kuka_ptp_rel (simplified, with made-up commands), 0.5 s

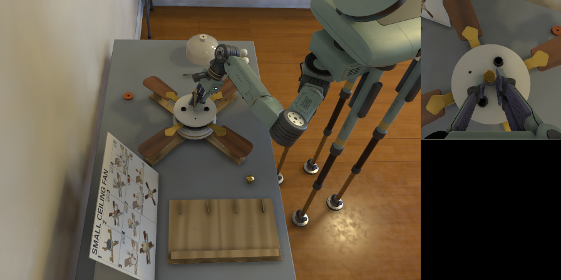R joints -45 104 74 128 97 92 -86, 670 -131 920, 47 2 -88, 3 -100 0, 20. Torso joints 586. Base. Camera 1072 823 2042, -27 -54 -79, -92 39 5

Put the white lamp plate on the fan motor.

PTP_REL {A1 0.03, A2 -0.63, A3 1.52, A4 0.63, A5 1.40, A6 -0.73, A7 -0.59}
GRIP(9.4)
